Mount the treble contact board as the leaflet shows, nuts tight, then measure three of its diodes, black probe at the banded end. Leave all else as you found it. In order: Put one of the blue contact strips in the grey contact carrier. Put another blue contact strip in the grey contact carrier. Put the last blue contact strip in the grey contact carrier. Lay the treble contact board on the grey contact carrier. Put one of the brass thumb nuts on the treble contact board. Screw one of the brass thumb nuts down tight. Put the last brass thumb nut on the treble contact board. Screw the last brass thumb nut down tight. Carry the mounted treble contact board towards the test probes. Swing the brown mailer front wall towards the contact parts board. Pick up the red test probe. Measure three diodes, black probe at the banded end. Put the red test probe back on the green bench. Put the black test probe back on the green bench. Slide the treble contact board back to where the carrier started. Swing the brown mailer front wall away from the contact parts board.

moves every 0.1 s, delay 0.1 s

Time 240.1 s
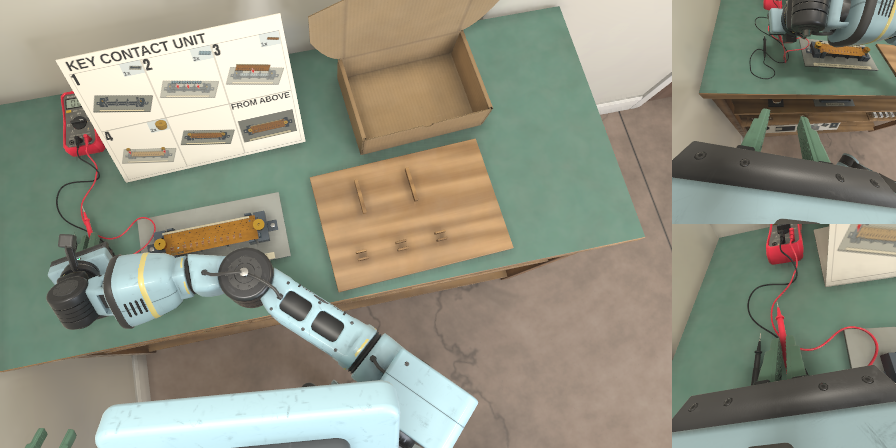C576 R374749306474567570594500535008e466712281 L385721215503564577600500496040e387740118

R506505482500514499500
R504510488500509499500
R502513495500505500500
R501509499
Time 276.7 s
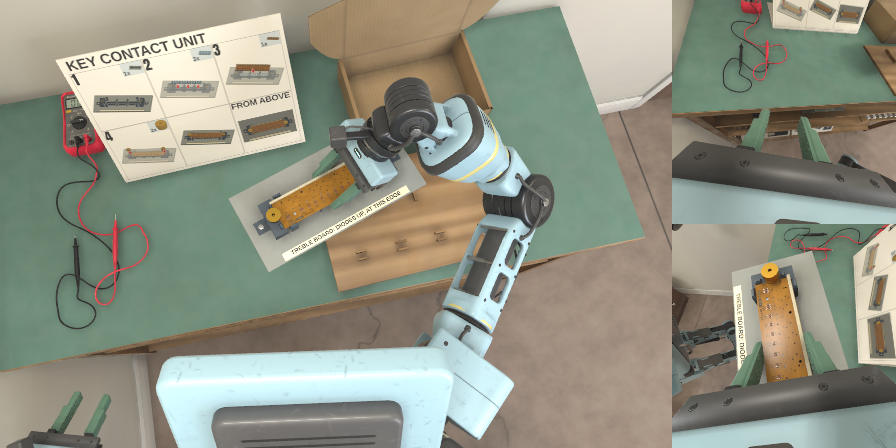C576 R500697317444576468449499586053e588704316 L399722230507564576600500491040e395732125

L500500498
B500499499
B500499499
hold
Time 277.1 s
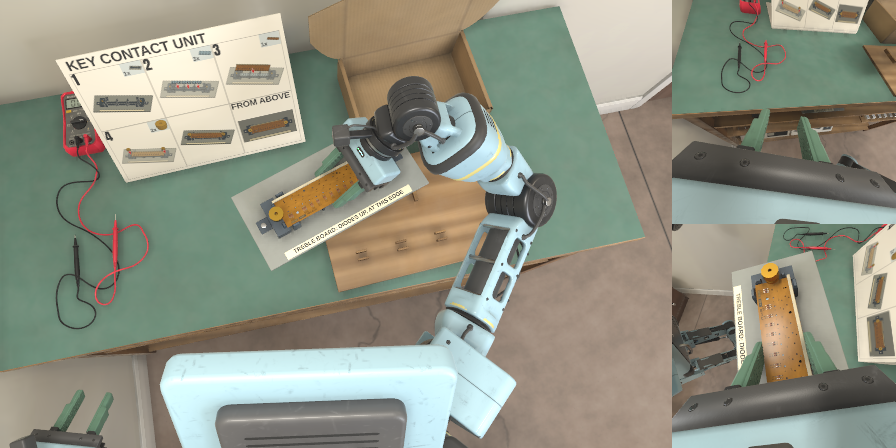C576 R501697317443576468449499586053e589704316 L399722231507564576600500491040e395732126

hold
hold
B500499500
hold
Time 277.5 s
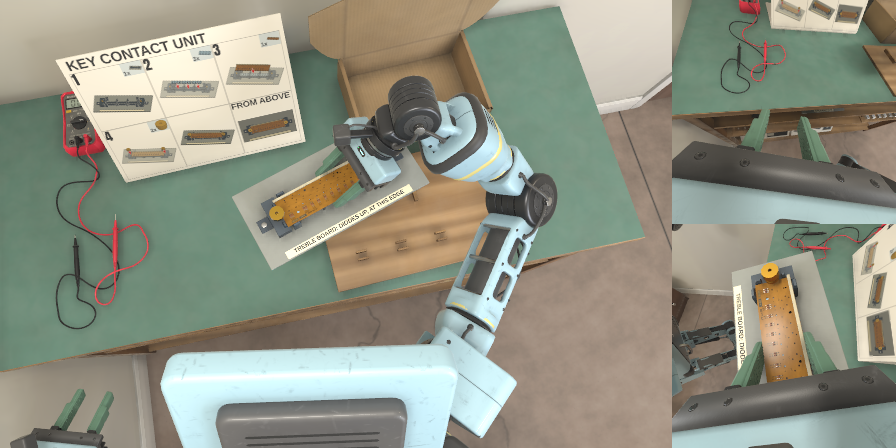C576 R501697317444576468449499586053e589704317 L400722231507564576600500491040e395732126

B499498499
hold
B499498499
B499497499
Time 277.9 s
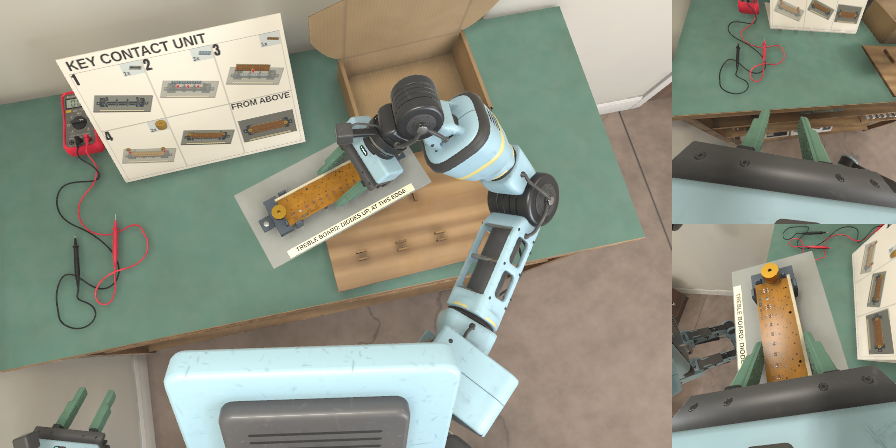C576 R502697318443576468449499586053e590704317 L400722231507564576600500490040e396732127

B499497498
B499497498
B499497498
B499496498
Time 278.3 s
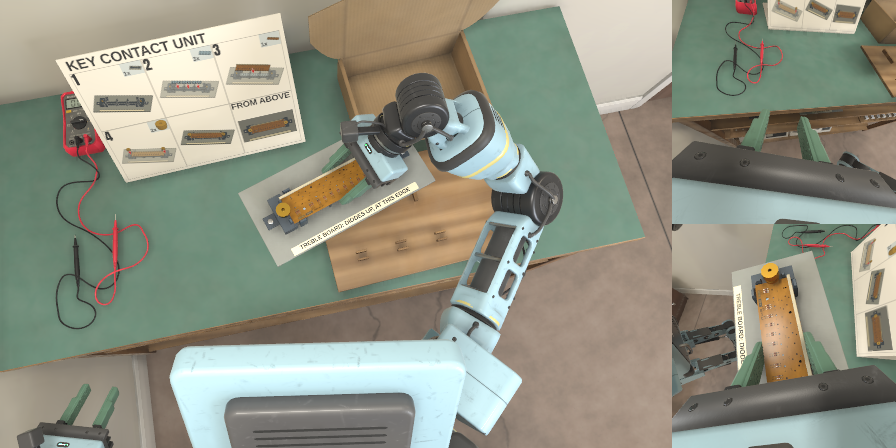C576 R504697319443576468450499587053e592704317 L402722233508564576599500490040e397732129

B499496498
B499496498
B499495498
B498495498
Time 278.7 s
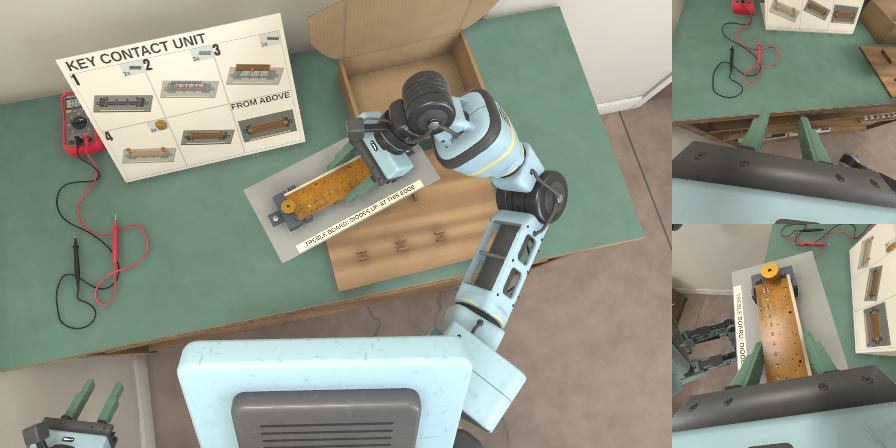C576 R506697320443576469451499587053e594704318 L404722235508564576599500489040e398732131

B498495497
B498495497
B499495497
B499495498
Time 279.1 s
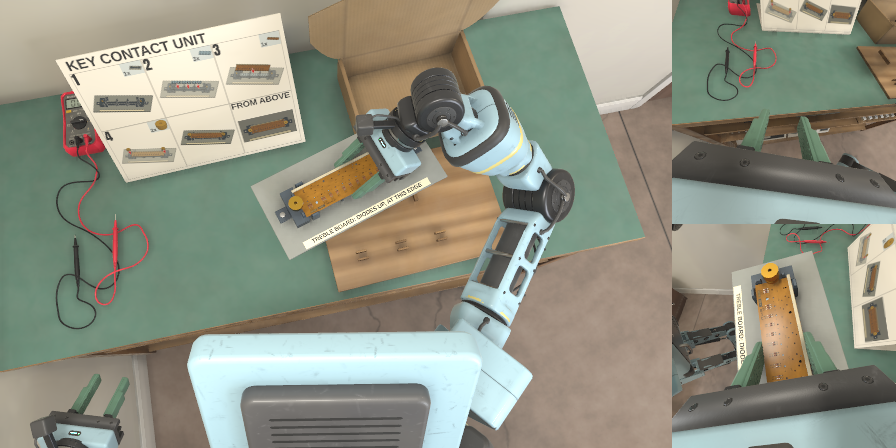C576 R509697322443576469451499587053e597704319 L406722237509564576599500488040e399732133

B498495498
B498495498
B498495497
B499495497
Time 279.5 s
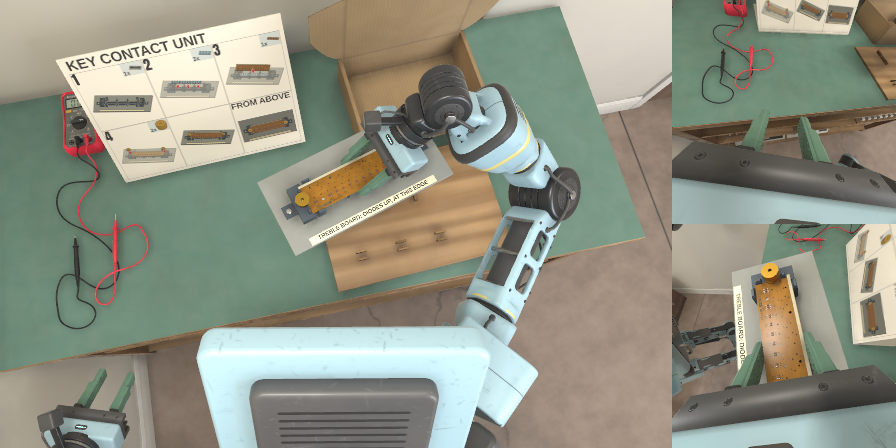C576 R512697323443576470452499588053e600704319 L409722239509564576599500488040e401732135

B499495497
B498495498
B498496498
B499496498
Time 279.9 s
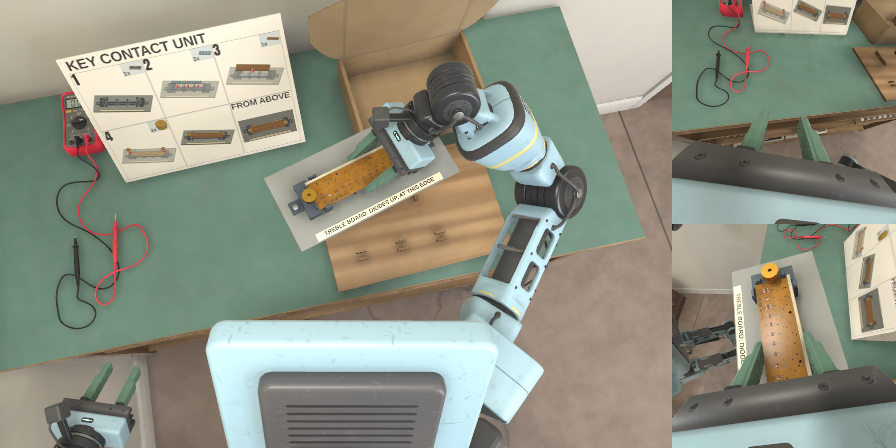C576 R516697325442576470453499588053e603704320 L411722242510564576599500487040e403732138

B499496497
B499496498
B499496498
B499496498
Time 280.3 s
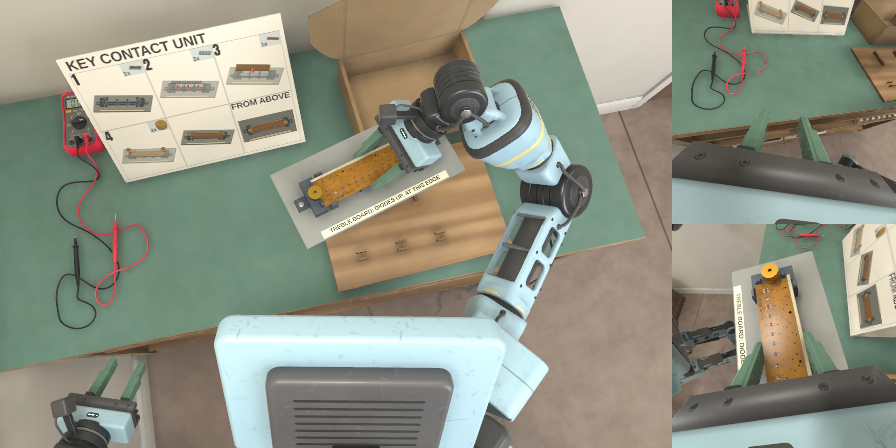C576 R518697326442576470453499588053e605704321 L413722244510564576599500486040e404732139

B499497498
B499497499
B499497499
B499498499
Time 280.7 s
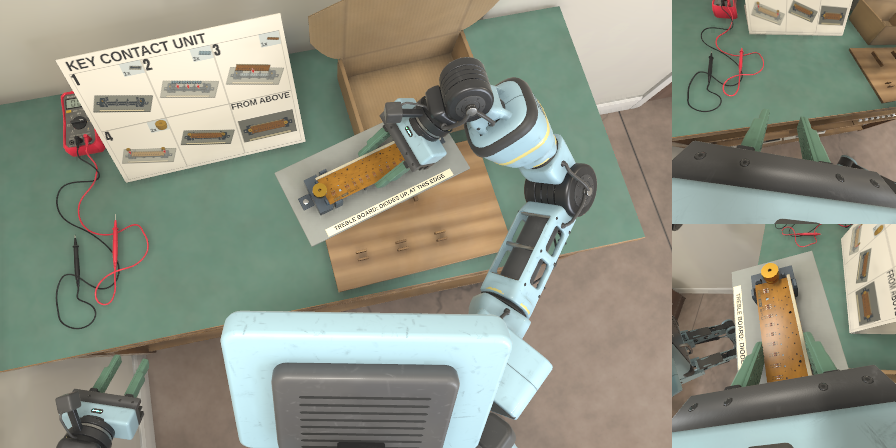C576 R520697327442576471454499589053e607704321 L414722245511564576599500486040e405732141

B499498499
hold
B500499499
hold
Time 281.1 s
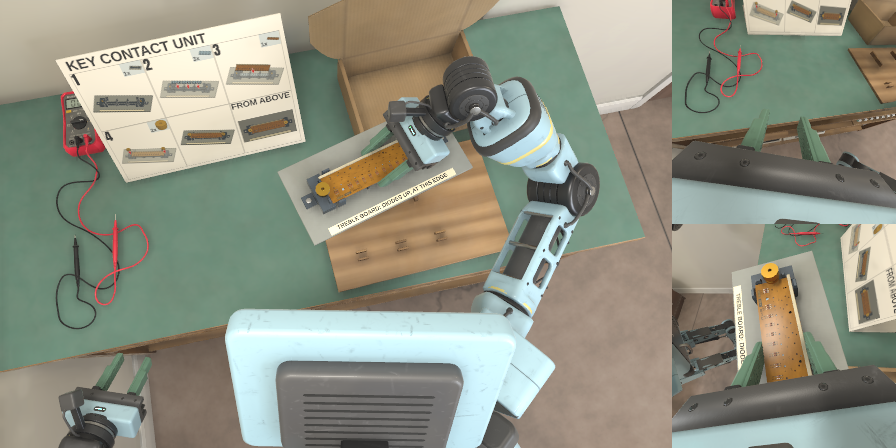C576 R521697327442576471454499589053e608704322 L415722246511564576599500486040e406732142

hold
hold
B499499500
hold
hold
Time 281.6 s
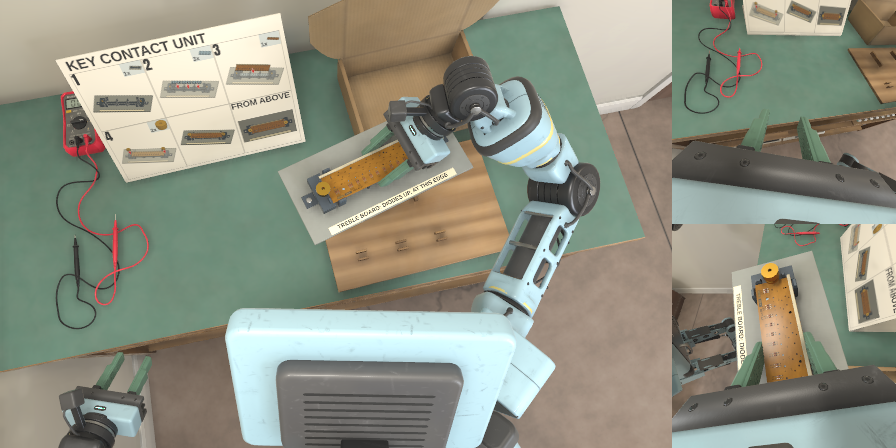C576 R521697327442576471454499589053e609704322 L415722246511564576599500485040e406732142

B500498499
B500497498
B499497498
hold
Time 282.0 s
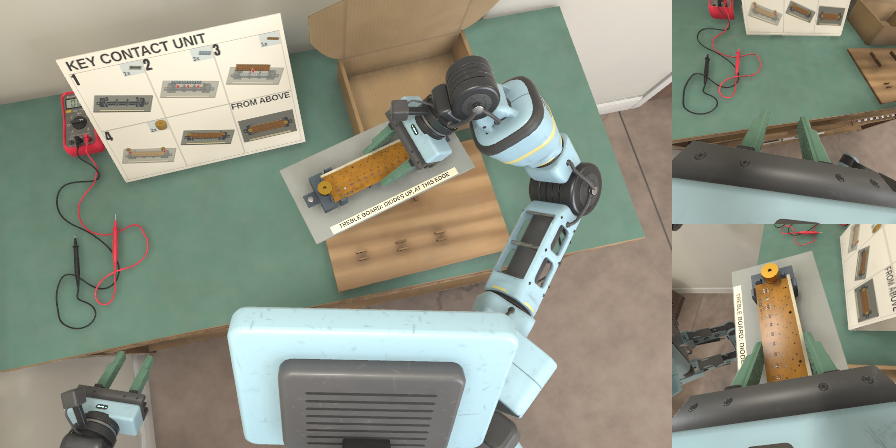C576 R522697328442576471454499589053e610704322 L416722247511564576599500485040e406732143

B499498499
B499497498
B499496498
B499495498
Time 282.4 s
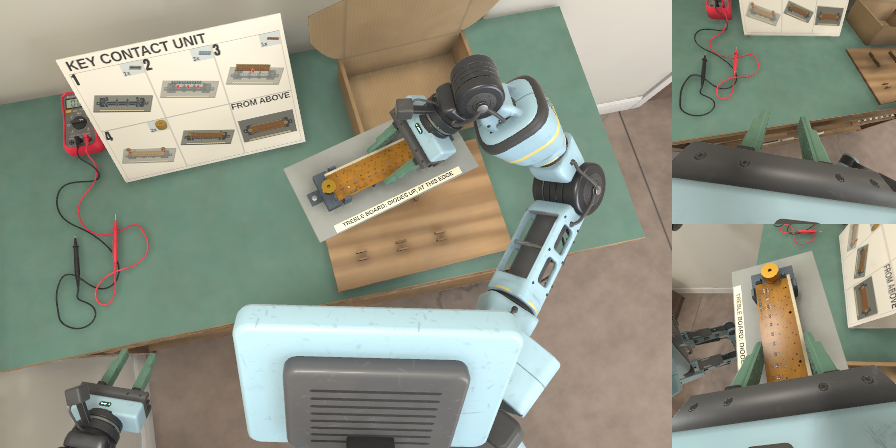C576 R524697328442576471455499589053e612704322 L418722248512564576599500485040e407732145

B499495498
B498496498
B498496498
B499496498
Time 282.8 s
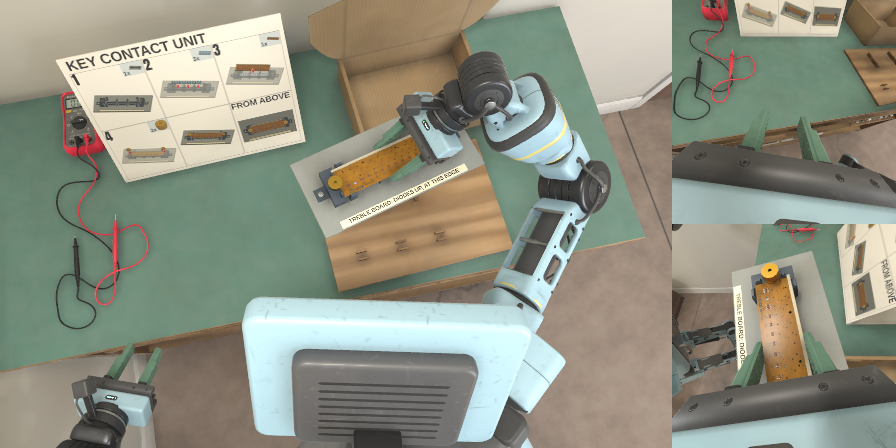C576 R526697330442576472455499589053e614704323 L420722250512564576599500484040e409732146

B499495497
B498495497
B498495497
B498495498
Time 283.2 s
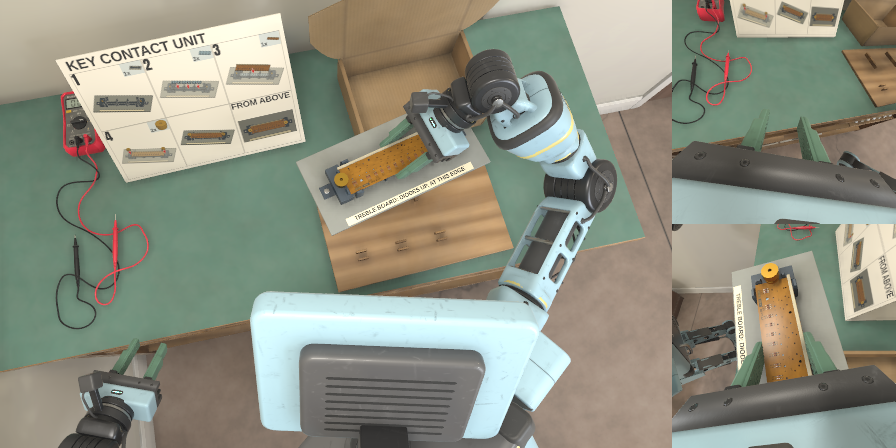C576 R529697331441576472456499590053e617704323 L422722252513564575599500483040e410732148

B499495498
B499495497
B498495497
B498495497
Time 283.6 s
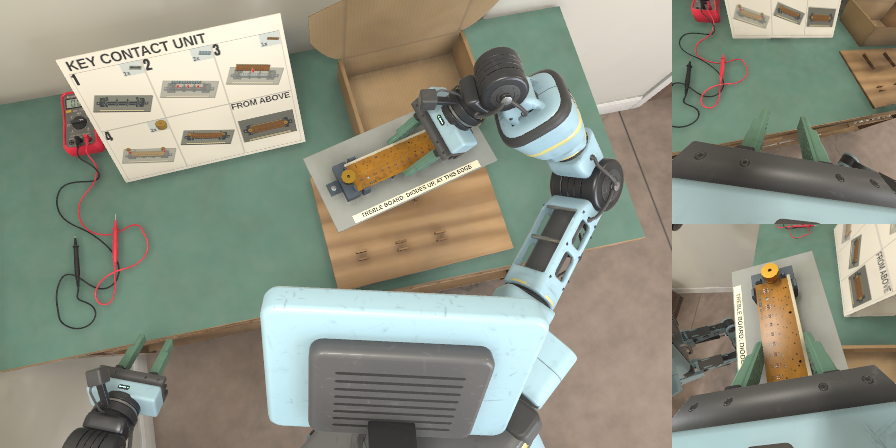C576 R533697333441576473457499590053e621704324 L425722255514564575598500482040e412732151

B498495498
B499495498
B499495498
B499496497
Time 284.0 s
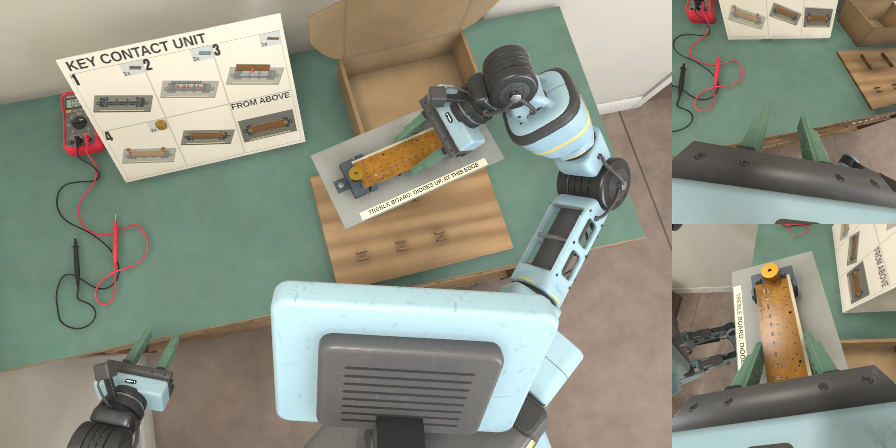C576 R536697333441576473457499590053e623704325 L427722256514564575598500482040e413732153

B498496498
B498496498
B499496498
B499497498
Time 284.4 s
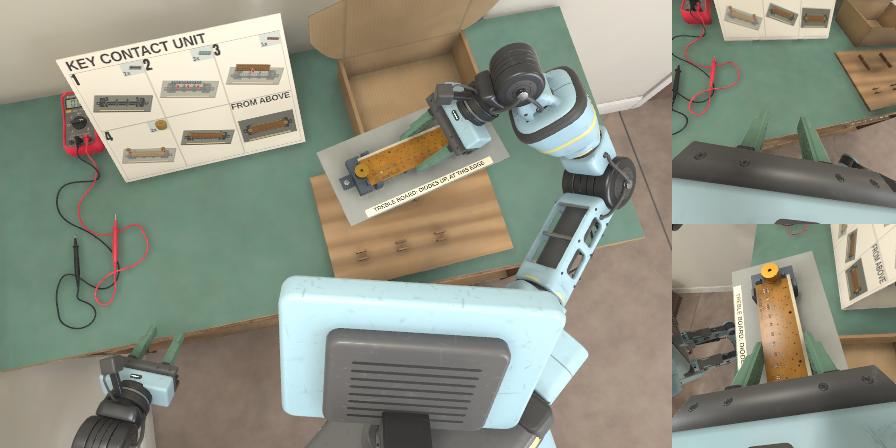C576 R538697334441576474458499591053e626704325 L429722258514564575598500481040e415732155

B499497499
B499497499
hold
B500498499
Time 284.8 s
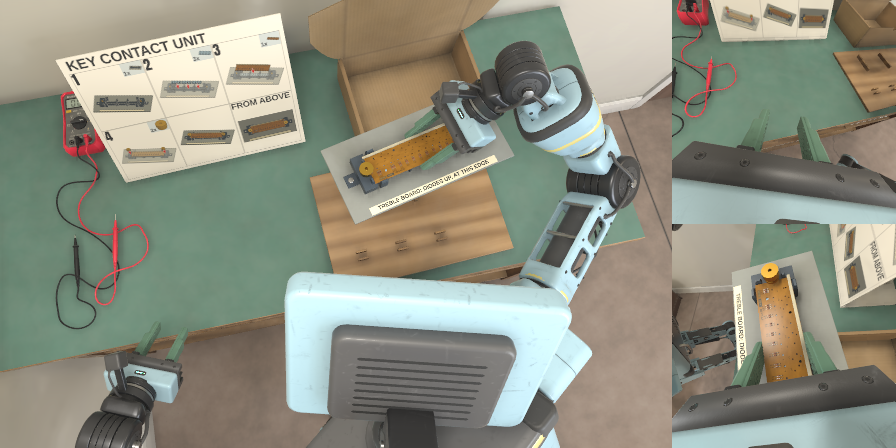C576 R540697335441576474458499591053e628704326 L431722259515564575598500481040e416732156

hold
B499499499
hold
hold
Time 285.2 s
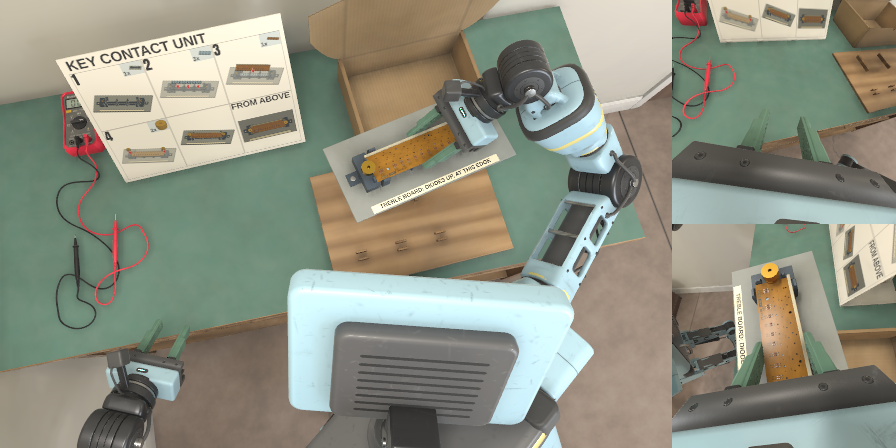C576 R541697336440576474458499591053e629704326 L431722260515564575598500480040e416732157

B500499500
hold
hold
B500499499
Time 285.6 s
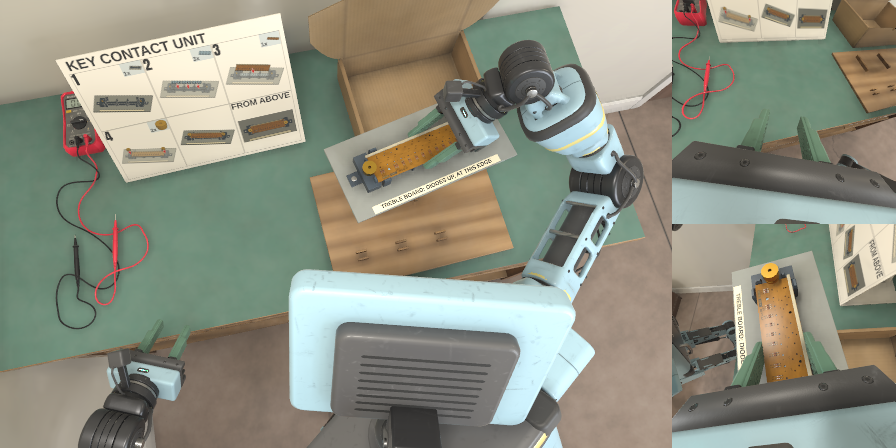C576 R541697336440576474458499591053e629704326 L432722260515564575598500480040e417732157

B500498499
B499498499
B499498499
B499497498
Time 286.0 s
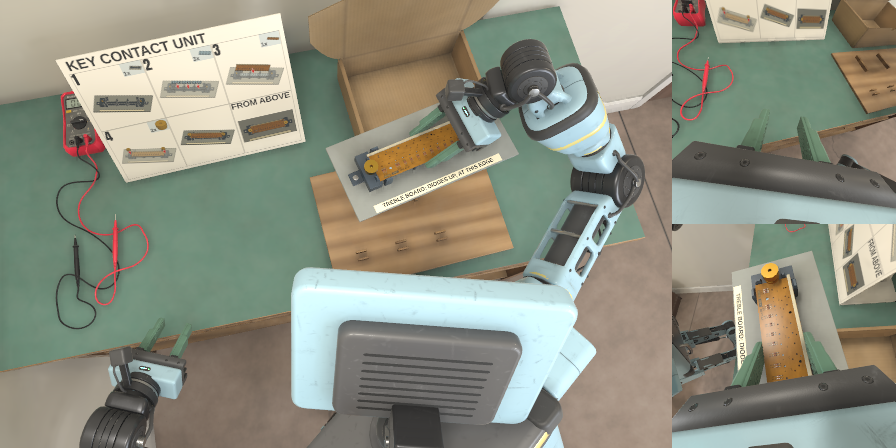C576 R542697336440576474459499591053e630704326 L432722261515564575598500480040e417732158

B499497498
B499497498
B499497499
B499496498
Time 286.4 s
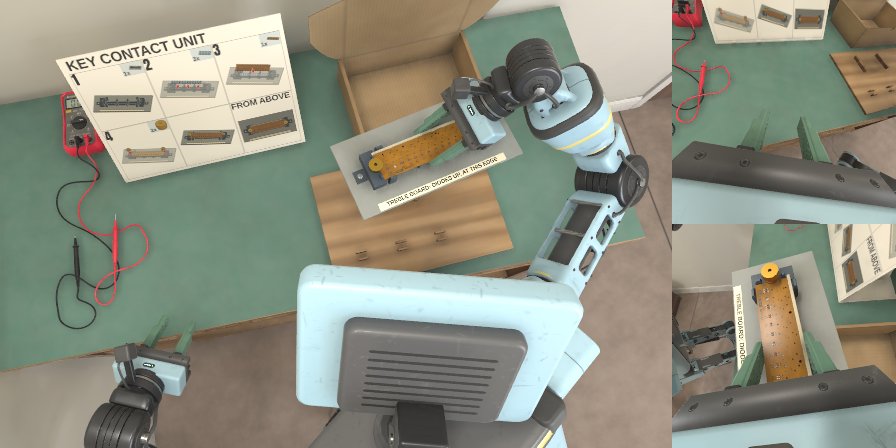C576 R544697337440576474459499591053e631704326 L434722262516564575598500480040e418732159

B499496498
B499496498
B498495498
B498495497
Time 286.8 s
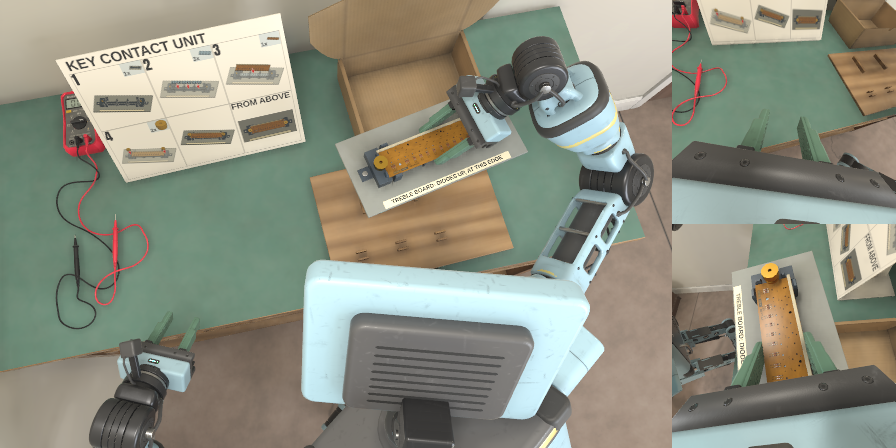C576 R547697338440576475460499592053e634704327 L436722264516564575598500479040e419732161

R502493499 B499495497
B499495498
B498495498
B498495497
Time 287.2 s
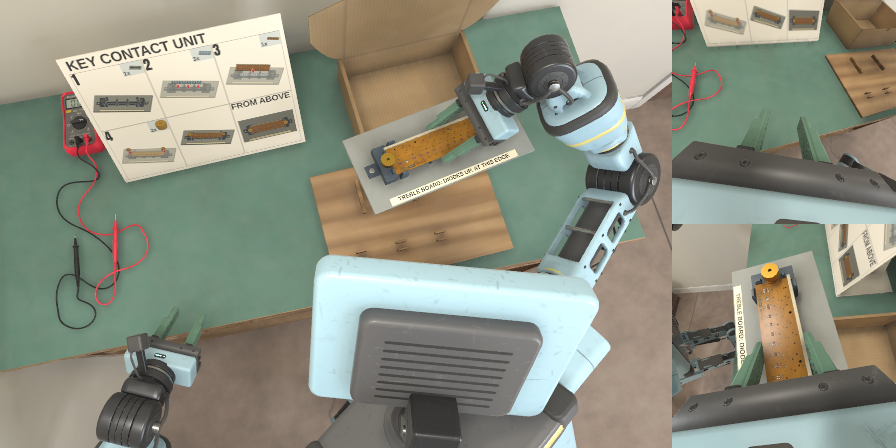C576 R550697339440576475461499592053e637704327 L439722266517564575598500478040e422732163

B498495497
B499495498
B499495498
B498495497
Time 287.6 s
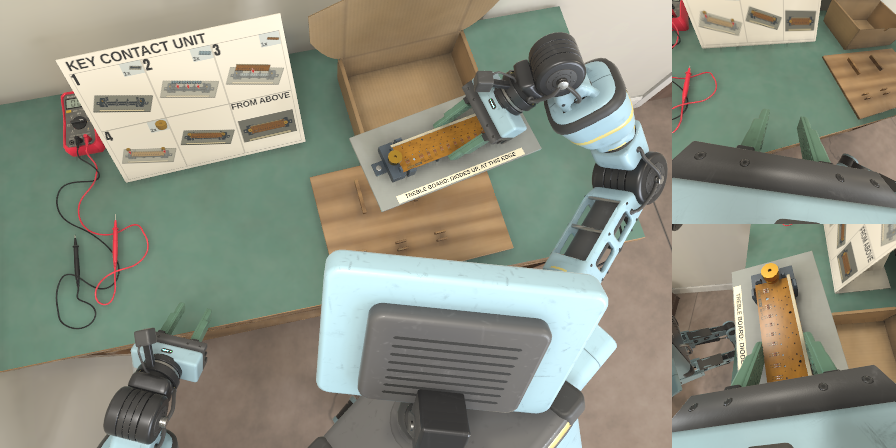C576 R553697341440576476461499592053e641704328 L441722268517564575597500477040e423732166

B498495497
B498495497
B499496498
B499496498
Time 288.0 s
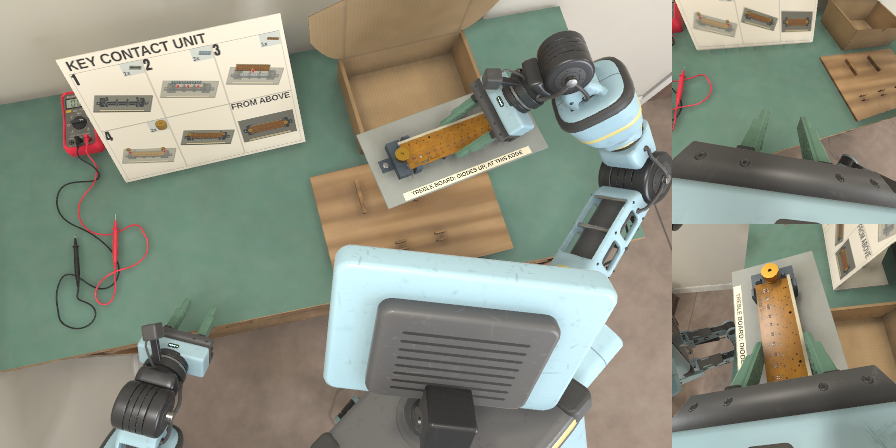C576 R557697342439576476462499593053e644704328 L444722270518564574597500477040e425732168

B499496498
B499496498
B499496498
B499496498
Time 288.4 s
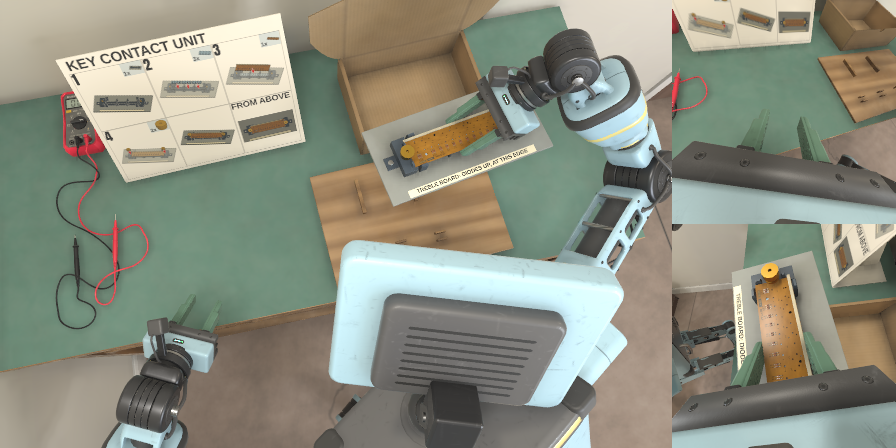C576 R559697342439576477463499593053e645704328 L446722272518564574597500476040e426732169

B499497498
B499497499
B499497499
hold
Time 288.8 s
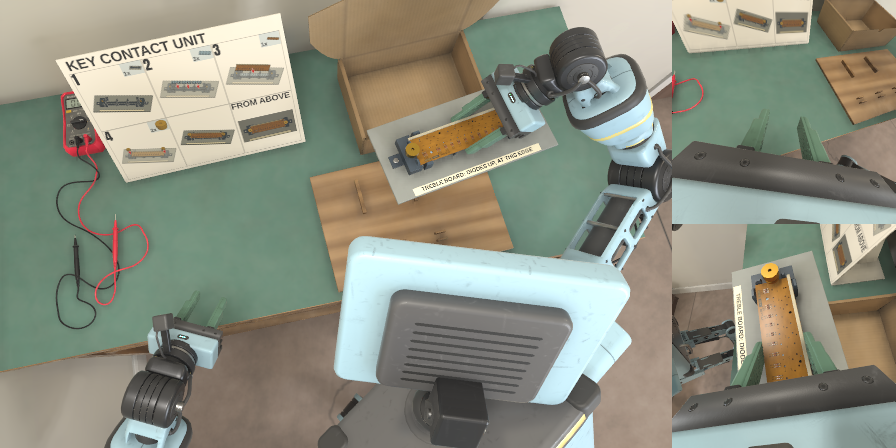C576 R561697343439576477463499593053e648704329 L448722273519564574597500476040e428732171

B499499499
B499499499
hold
B500499499
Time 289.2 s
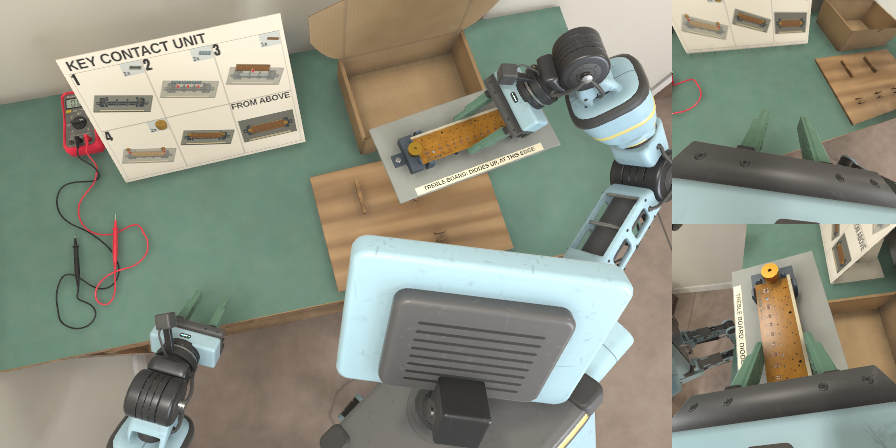C576 R562697343439576477463499593053e649704329 L448722273519564574597500475040e428732171

hold
hold
hold
B500499500
B499498500
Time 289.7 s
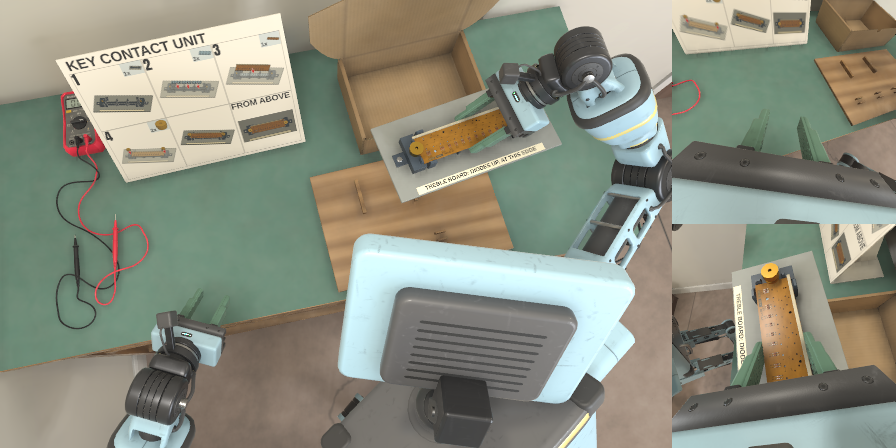C576 R562697344439576477463499593053e649704329 L449722274519564574597500475040e428732171

B499498499
B499498499
B499498499
B499497499
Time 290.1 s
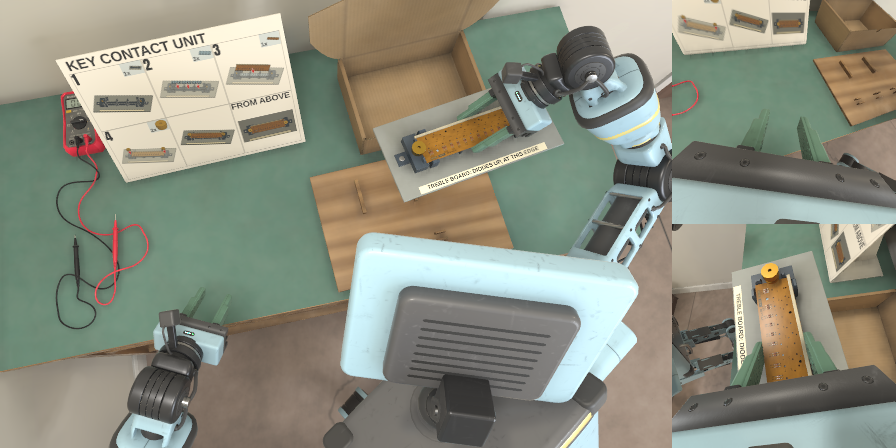C576 R564697344439576477464499593053e650704329 L450722274519564574597500475040e429732172

B499497498
B499497498
B499496498
B499496498
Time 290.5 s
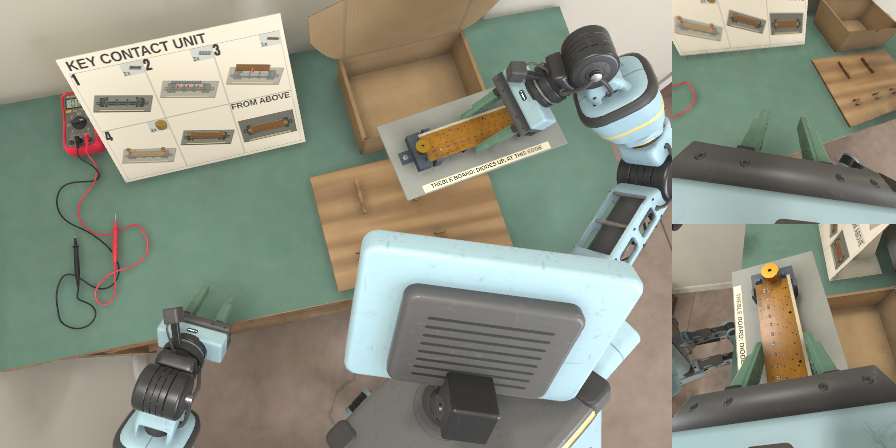C576 R565697345439576478464499593053e652704329 L451722276520564574597500474040e430732173

B499496498
B499495498
B499495497
B498495497
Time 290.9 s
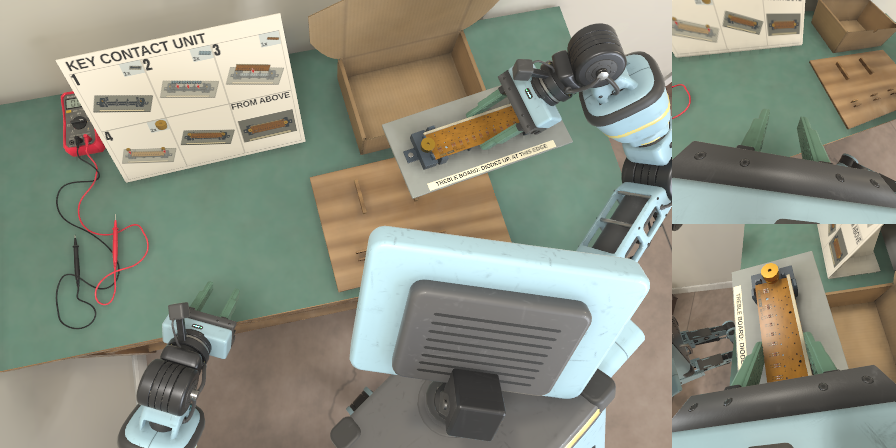C576 R568697346439576478465499594053e655704330 L454722278520564574597500474040e432732176

B498495498
B498495498
B499496497
B499495497
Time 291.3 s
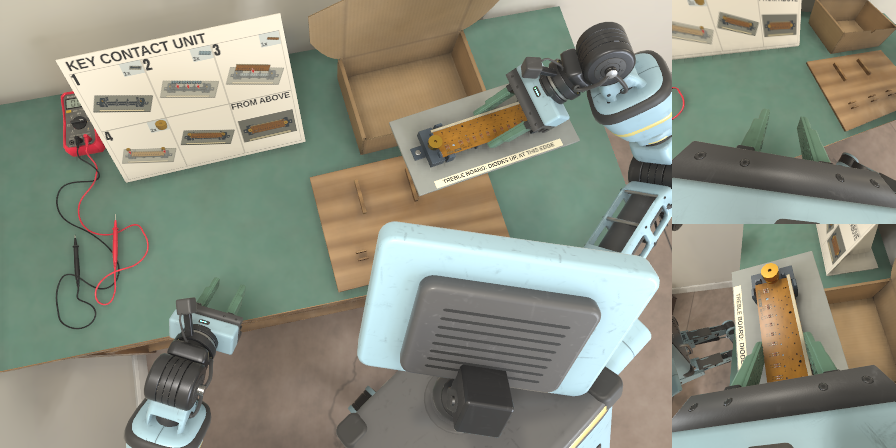C576 R572697347439576479465499594053e658704330 L457722279521564574596500473040e434732178

B498495498
B498495498
B498495497
B499495497
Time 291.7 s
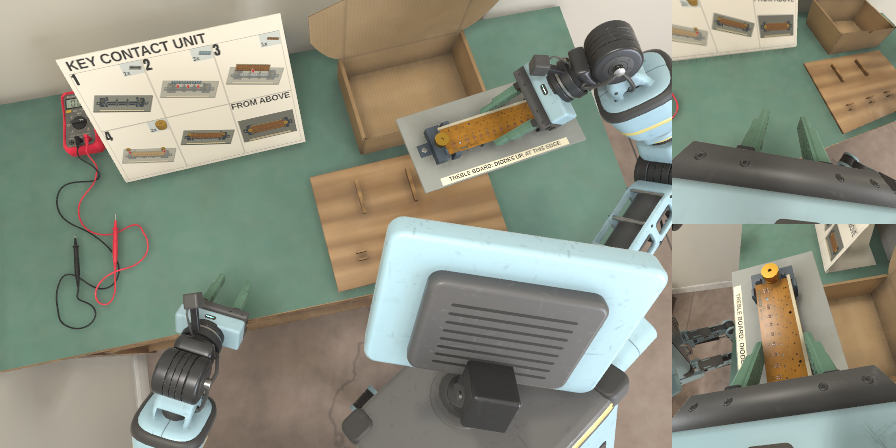C576 R574697347439576479466499594053e661704330 L459722281521564574596500472040e435732179

B499495497
B499495498
B498496498
B498496498
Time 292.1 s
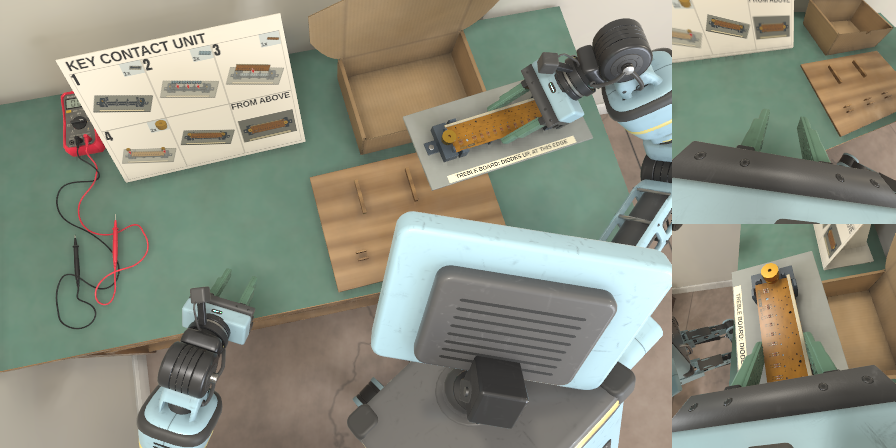C576 R578697349438576480467499594053e664704330 L462722283522564573596500472040e437732181

B499496498
B499496498
B499496498
B499497498
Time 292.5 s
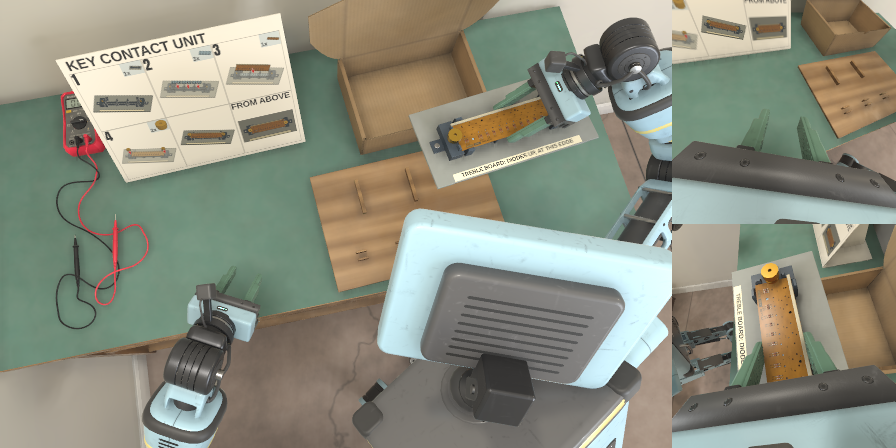C576 R581697349438576480468499595053e667704331 L464722285522564573596500471040e439732183

B499497498
B499497499
hold
B499498499
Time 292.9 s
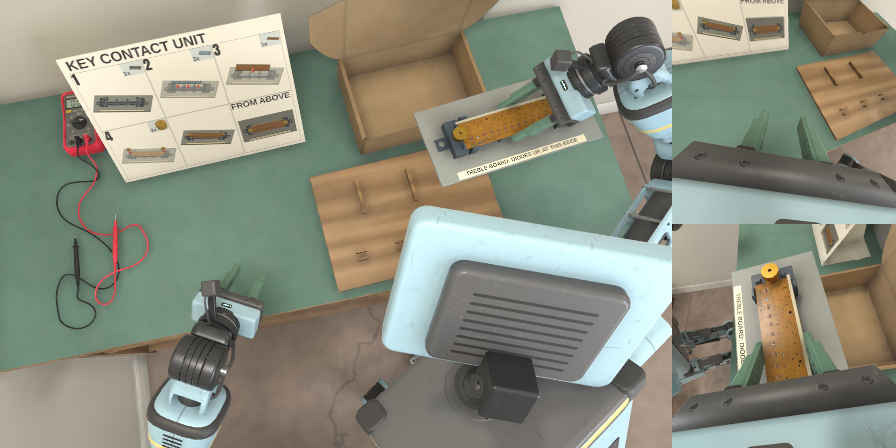C576 R582697350438576480468499595053e668704331 L465722286523564573596500470040e440732184

hold
hold
hold
hold
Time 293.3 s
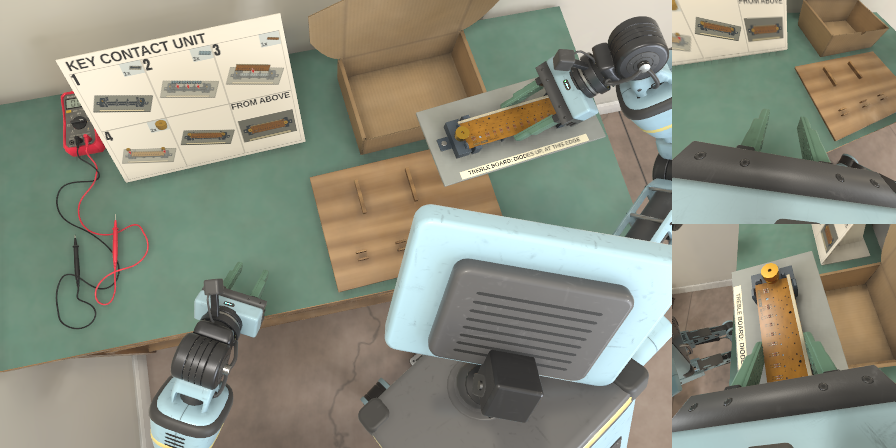C576 R583697350438576480468499595053e669704331 L466722286523564573595500470040e441732185

B500499499
hold
hold
B500499500
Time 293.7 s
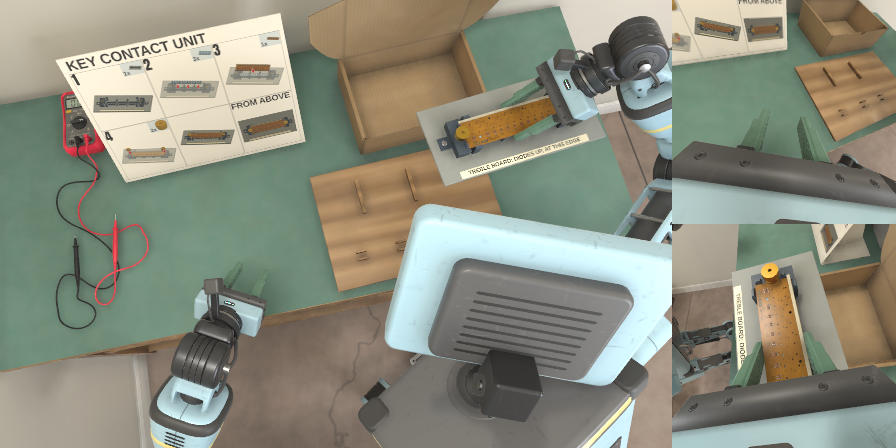C576 R584697350438576480468499595053e669704331 L467722286523564573595500470040e441732185

B499498499
B499498499
B499497499
B499497499
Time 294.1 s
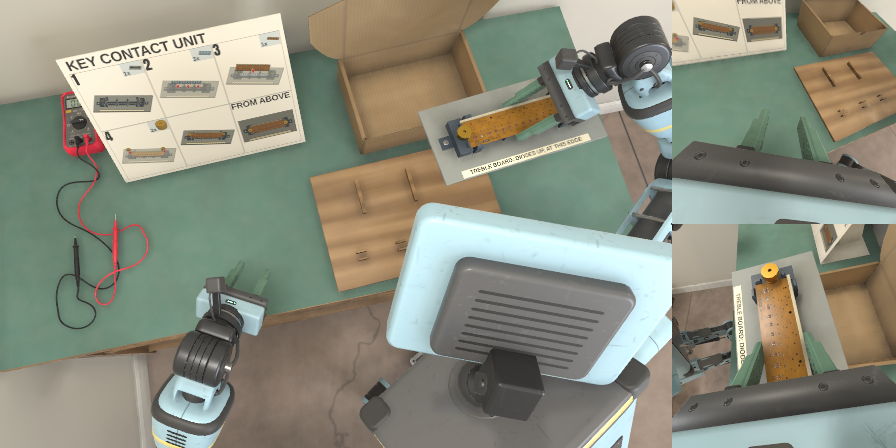C576 R585697350438576481469499595053e671704331 L468722287523564573595500470040e442732186

B499497498
B499497498
B499497498
B499496498
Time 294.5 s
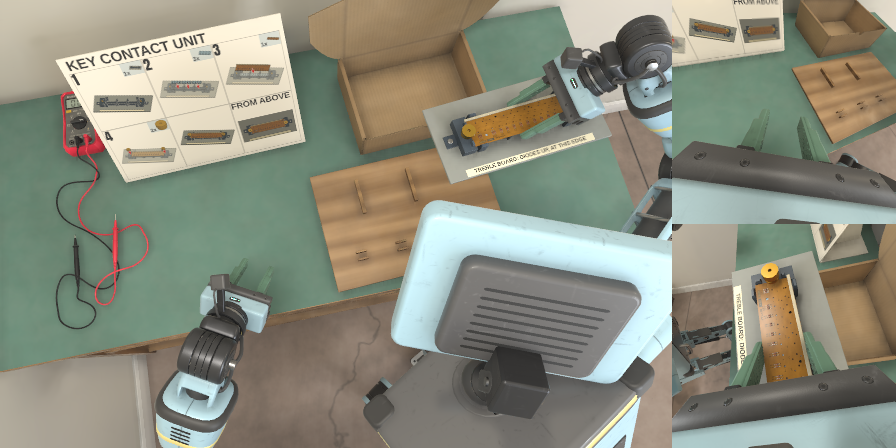C576 R587697351438576481469499595053e673704331 L469722288523564573595500469040e443732187

B499496498
B499496498
B498495498
B498495498
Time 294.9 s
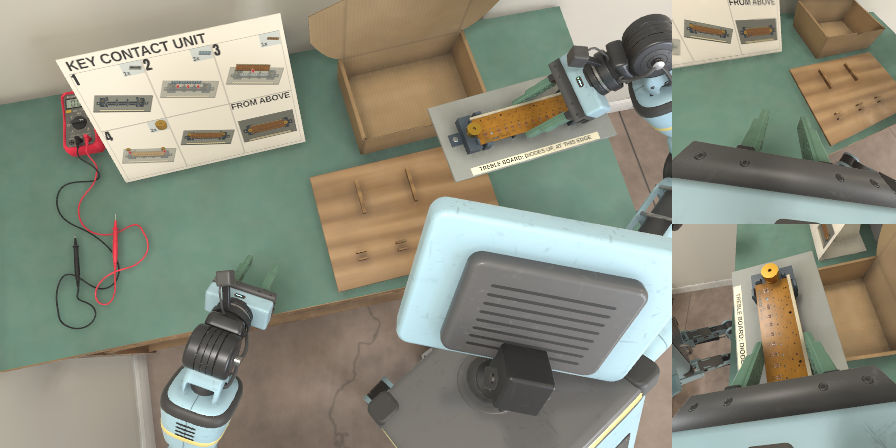C576 R589697352438576481470499595053e675704331 L471722290524564573595500469040e445732189

B499495497
B499495497
B498495498
B498495498
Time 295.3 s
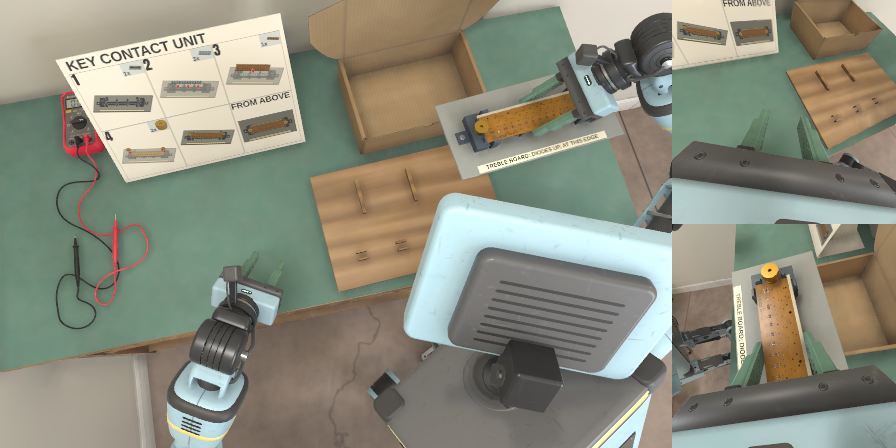C576 R593697353438576482470499596053e678704331 L474722292524564572595500468040e447732191

B498495497
B499495497
B499495497
B498495498
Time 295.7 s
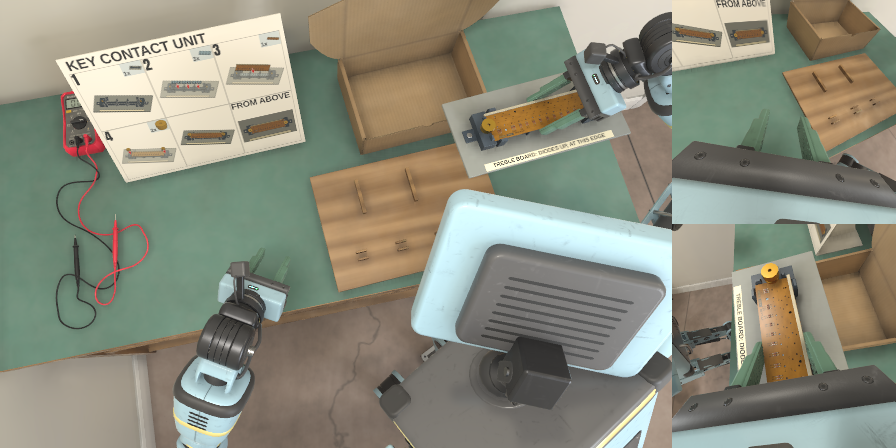C576 R596697353438576482471499596053e681704331 L477722293525564572595500467040e448732193

B498495498
B499495498
B499496497
B498496497
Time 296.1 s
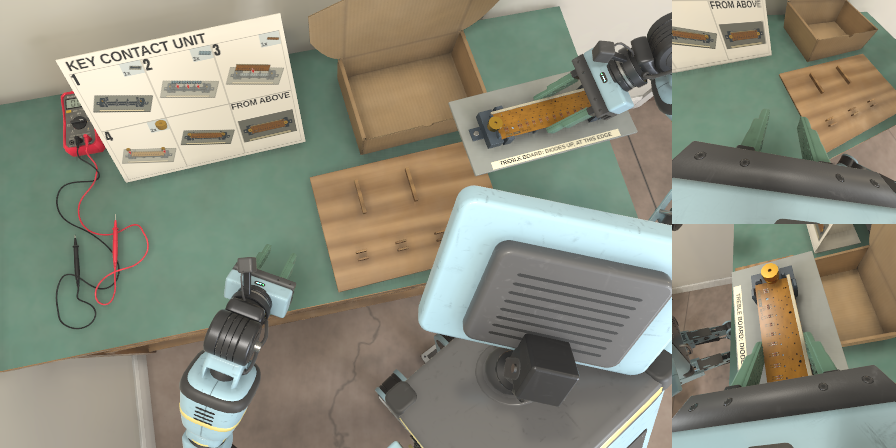C576 R599697354437576483472499596053e684704332 L480722295525564572594500467040e450732194

B498496498
B499496498
B499496498
B499496498
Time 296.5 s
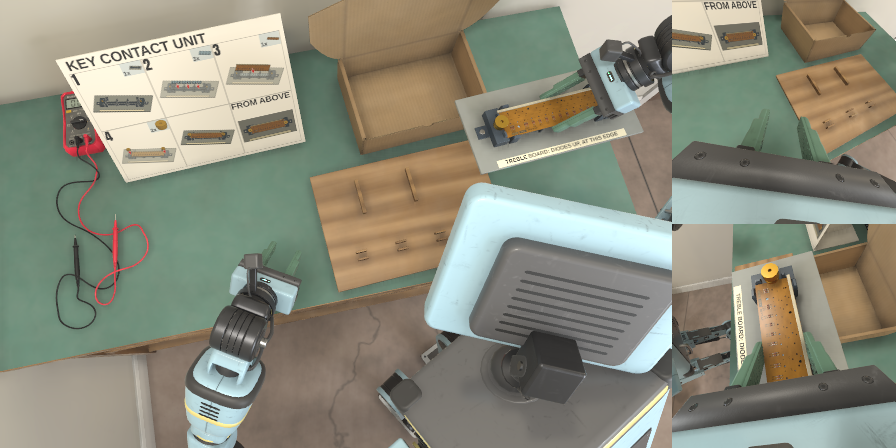C576 R602697355437576483473499596053e687704332 L482722296526564572594500466040e452732197

B499497499
B499498499
B499498499
B500498499
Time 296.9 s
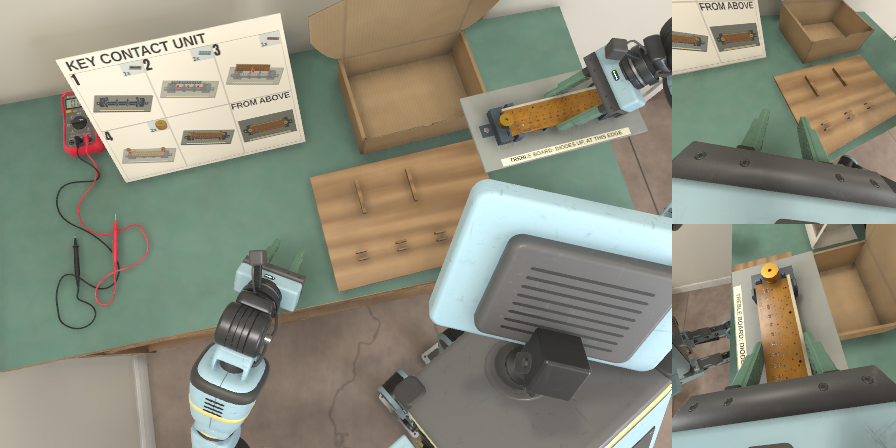C576 R604697355437576483473499596053e688704332 L484722297526564572594500466040e453732197

B500498499
hold
B499499499
hold
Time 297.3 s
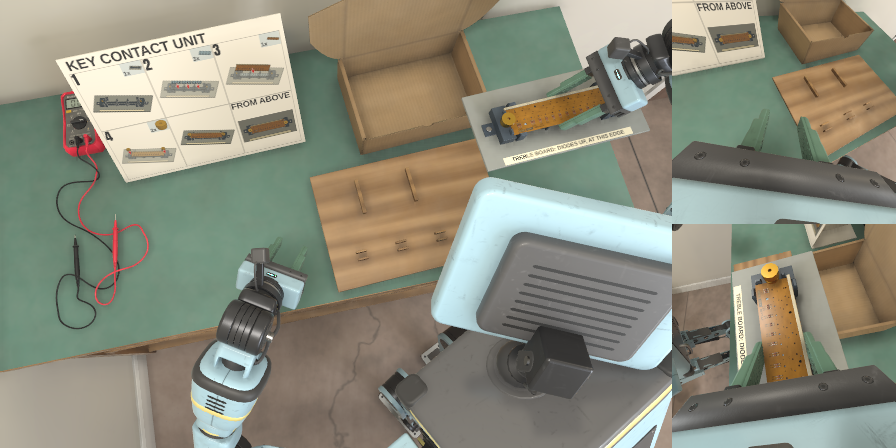C576 R605697356437576484473499596053e689704332 L485722298527564572594500465040e454732198

hold
hold
B500499500
hold
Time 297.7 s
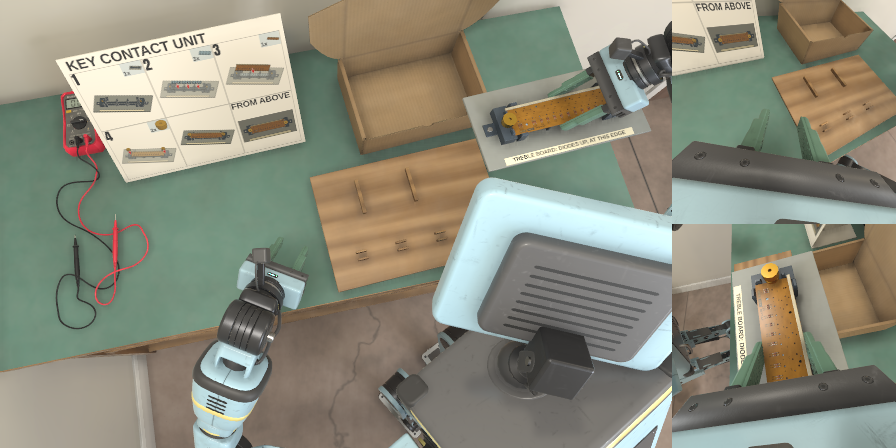C576 R605697355437576484473499596053e690704332 L485722298527564572594500465040e454732198

B500498499
hold
B499498499
B499498499
